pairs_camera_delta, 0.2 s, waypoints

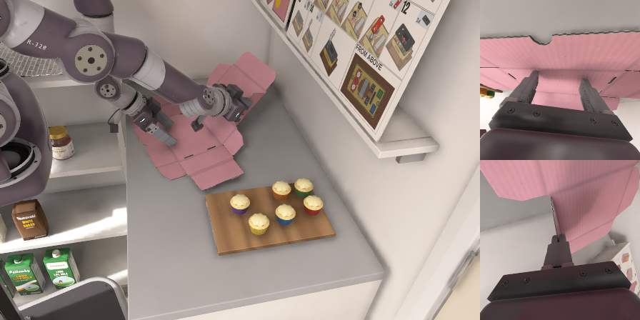R 15 -151 1054, 50 -9 86, -67 -67 32, 2. L -206 -82 1141, 60 51 62, -23 -64 74, 80. Base. Camera 683, 4 -78 -63

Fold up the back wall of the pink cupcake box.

R: position x=+19 y=+12 z=+20 rotation rx=-5.4 ry=-7.2 rz=+7.8 grip=+28 | L: position x=-1 y=+7 z=+5 rotation rx=-1.3 ry=-0.7 rz=+0.3 | base forward=+0 left=+0 turn_left=+0.0
